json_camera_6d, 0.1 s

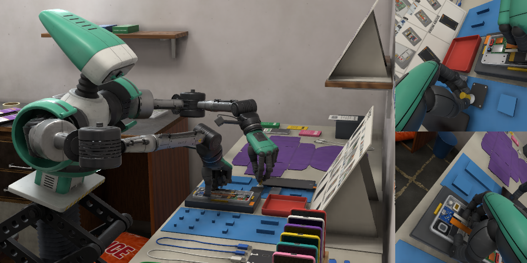R 41 184 1631, 0 98 19, 29 -19 94, 17, tips 17 24 107, 17 69 107, 6 43 74, -10 40 66, -21 39 60. L 189 136 1708, 4 98 22, -46 -17 87, 4, tips 15 -36 125, 24 -55 126, 6 -56 126, -10 -43 56, -22 -42 51. Base. Camera 614, -2 -97 -25
{"right": {"position": [0.041, 0.184, 1.631], "rotation": [-0.957, -0.053, 0.284, 0.289, -0.186, 0.939], "gripper": 0.017, "thumb": [0.017, 0.024, 0.107], "index": [0.017, 0.069, 0.107], "middle": [0.006, 0.043, 0.074], "ring": [-0.010, 0.040, 0.066], "little": [-0.021, 0.039, 0.060]}, "left": {"position": [0.189, 0.136, 1.708], "rotation": [-0.886, 0.138, -0.443, -0.462, -0.173, 0.870], "gripper": 0.004, "thumb": [0.015, -0.036, 0.125], "index": [0.024, -0.055, 0.126], "middle": [0.006, -0.056, 0.126], "ring": [-0.010, -0.043, 0.056], "little": [-0.022, -0.042, 0.051]}, "base": [0.000, 0.000, 0.000]}

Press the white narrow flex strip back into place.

{"right": {"position": [0.041, 0.184, 1.631], "rotation": [-0.957, -0.053, 0.284, 0.289, -0.186, 0.939], "gripper": 0.017, "thumb": [0.017, 0.024, 0.106], "index": [0.017, 0.069, 0.107], "middle": [0.006, 0.044, 0.075], "ring": [-0.010, 0.040, 0.065], "little": [-0.020, 0.039, 0.060]}, "left": {"position": [0.189, 0.136, 1.708], "rotation": [-0.886, 0.138, -0.443, -0.462, -0.173, 0.870], "gripper": 0.000, "thumb": [0.015, -0.048, 0.122], "index": [0.022, -0.048, 0.124], "middle": [0.006, -0.050, 0.123], "ring": [-0.010, -0.043, 0.057], "little": [-0.022, -0.042, 0.051]}, "base": [0.000, 0.000, 0.000]}
